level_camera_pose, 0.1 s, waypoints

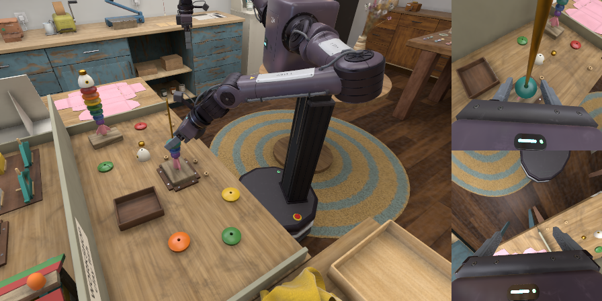R -172 318 1225, -1 100 0, 12 1 -99, 110. L -171 473 663, -69 71 16, 22 0 98, 59. Camera 626, 0 61 79, 100 0 0
R457579556499600500512501401110 L457618416431571516522500598059

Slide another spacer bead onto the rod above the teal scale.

R457579556499600501513501401110 L466608415431571516522500598059
